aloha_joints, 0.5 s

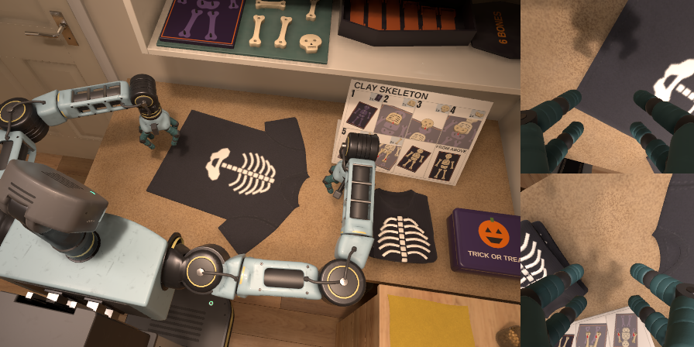R joints 113 91 -102 94 -90 100 114, 395 -525 200, 0 -1 -100, 36 93 -1, 44, tips 19 -30 131, 19 30 131, -19 30 131, -19 -30 131. L joints 93 21 -89 89 -87 92 1, 477 37 172, 0 0 -100, 38 -92 0, 49, tips 19 33 131, 19 -33 131, -19 -33 131, -19 32 131. Torso joints 678. Base. Camera -107 -388 1164, 47 9 -88, 19 -98 0
[1.624, 0.370, -1.553, 1.555, -1.521, 1.609, 0.009, 0.44, 0.019, 0.033, 0.131, 0.019, -0.033, 0.131, -0.019, -0.033, 0.131, -0.019, 0.032, 0.131, 1.965, 1.594, -1.789, 1.649, -1.574, 1.746, 1.990, 0.39, 0.019, -0.030, 0.131, 0.019, 0.030, 0.131, -0.019, 0.030, 0.131, -0.019, -0.030, 0.131, 0.678, 0.000, 0.000, 0.000]

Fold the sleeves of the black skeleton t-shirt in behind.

[1.582, 0.394, -1.586, 1.600, -1.559, 1.562, 0.250, 0.45, 0.019, 0.034, 0.131, 0.019, -0.034, 0.131, -0.019, -0.034, 0.131, -0.019, 0.034, 0.131, 1.894, 1.615, -1.818, 1.782, -1.571, 1.651, 1.720, 0.45, 0.019, -0.033, 0.131, 0.019, 0.033, 0.131, -0.019, 0.033, 0.131, -0.019, -0.033, 0.131, 0.678, 0.000, 0.000, 0.000]
